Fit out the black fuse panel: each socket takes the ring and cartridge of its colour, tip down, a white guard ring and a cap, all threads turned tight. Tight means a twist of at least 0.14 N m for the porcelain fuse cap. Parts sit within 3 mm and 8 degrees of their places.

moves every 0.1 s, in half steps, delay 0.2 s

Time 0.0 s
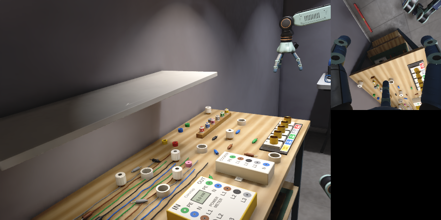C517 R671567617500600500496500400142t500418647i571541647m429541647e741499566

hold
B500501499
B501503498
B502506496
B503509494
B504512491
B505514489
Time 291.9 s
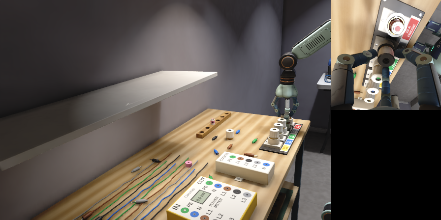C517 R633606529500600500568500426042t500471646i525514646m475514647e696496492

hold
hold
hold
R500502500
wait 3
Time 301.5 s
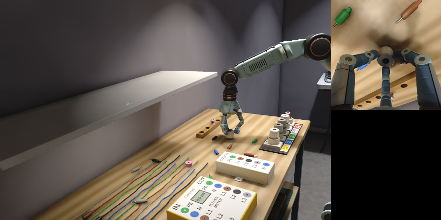C517 R565617522500600500405500530034t500475646i522513646m478513647e646527501

Rt500504498i494497498m506496497
Rt500512495i486492493m515491492
Rt500515494i484491492m518490491
Rt500513495
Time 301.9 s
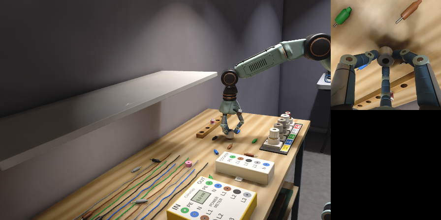C517 R565617522500600500405500530031t500476646i520512646m479511646e646527501

R504492501499496499500
R517468506500486497500
R537448512500470497500
R569450519496448496500
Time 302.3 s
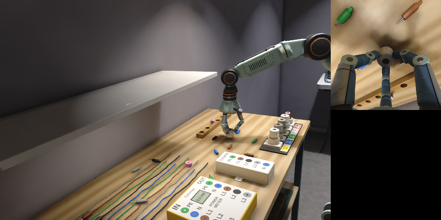C517 R566615522501600500404501528030t500477646i520511646m480512646e646527501

R595460525494428494500t500514494i483490491m517489491
R603468528496420496500t500516493i481489490m520488490
R607472526494418497500t500518492i479488488m522487488
R609472528494420497500
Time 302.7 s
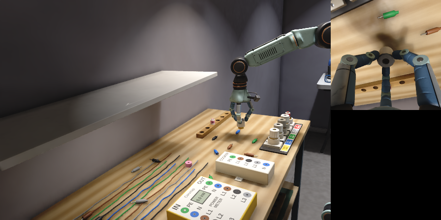C517 R582605526503600498401503485030t500477646i520511646m480511646e657517502

R607472529496422499500i478488488
R607472529496424501500m521486488
R607474529497426503500
R607472529497426503500
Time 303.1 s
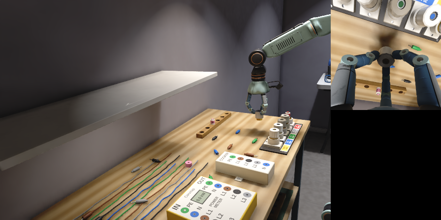C517 R606599532504600497427501432029t500477646i520511645m481512646e674505500

R606474528500428503500
R604476529504430504500
R597486528504438504500
R575506519504454501500
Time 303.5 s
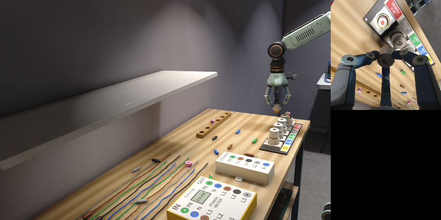C517 R631593539501600498479498402029t500477646i520511645m480511646e695496492

R545520512503470500500
R520516506i480488489
R507506501501496499500t500513495i486492493m515490493
hold
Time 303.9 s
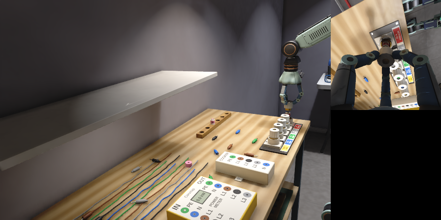C517 R643595542500600500504500400029t500477646i520511645m481511646e701495488

hold
hold
R497504500
R494510500
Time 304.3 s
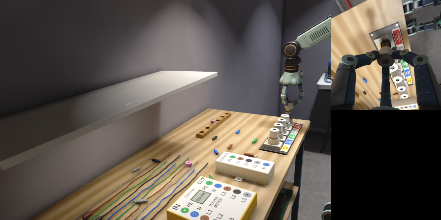C517 R643595542500600501505500400030t500477646i520511646m480511646e701494488

R494512500
R499512499
R501510499
R500510500
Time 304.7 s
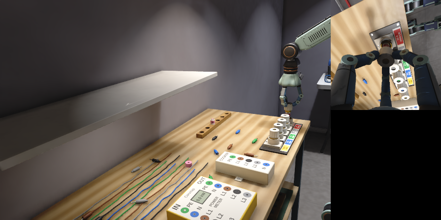C517 R642597542500600500504500400030t500477646i520511646m480511646e700495489

R499510501
R500512500
R500512500
R500512500
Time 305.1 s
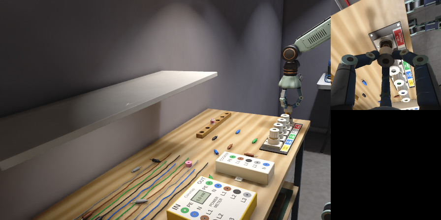C517 R642600542500600500504500400030t500477646i520511646m480511646e699495490

R500510500
R500510500
R500512500
R500512500
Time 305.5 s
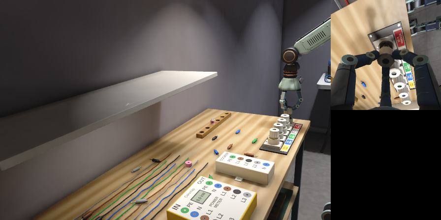C517 R642602542500600501504501400030t500477646i520511646m480511646e698495491

R500510500
R500510500
hold
R500502500
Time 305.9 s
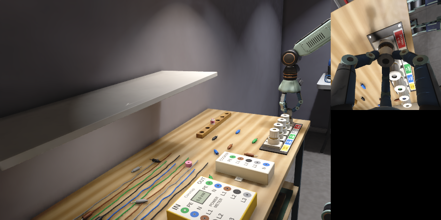C517 R642604542500600501504500400030t500477646i520511646m480511646e697496492

Rt500513494i486490493m514490493
Rt500514494i485490492m516490492
R500502500500506500500t500517492i481488490m519488490
R500502500500542500500t500516492i482489490m518488490
R500502500499584501500t500517492i481488489m519487489
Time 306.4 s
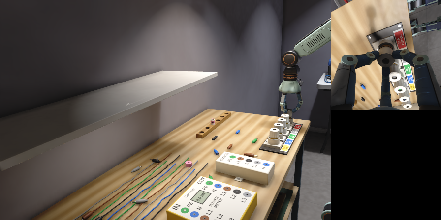C517 R642605542500600501503501400030t500477646i520511646m481511646e697496492

R500502500499604501500t500516493i482489491m517488491
R500502500500610500500t500517492i480489490m518487490
R500502500500610500500t500518491i478488488m520486488
R500502500500610500500
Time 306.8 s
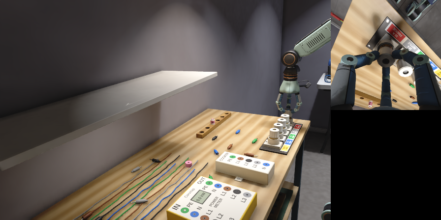C517 R642605542500600501437500423029t500477646i521511645m481511646e697496492

R500502500500610500500
R499500499500612503500m520485488
R499500499500612503500
R500502500499610501500
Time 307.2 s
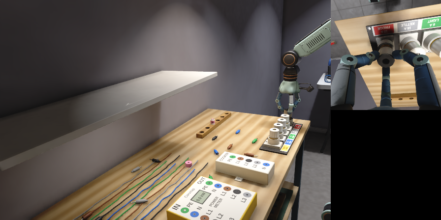C517 R642605542500600501400500494029t500477646i520511645m481511646e697496492

R500502500500608500500
R499500499500610500500
R499500499500612503500
R499502499500610503500
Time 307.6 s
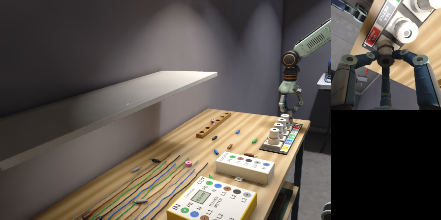C517 R642605542501600501429500570029t500477645i520511645m480511646e697496492

R499502499499610501500
R499500499500610500500
R500500500500610500500
R499500499500610503500
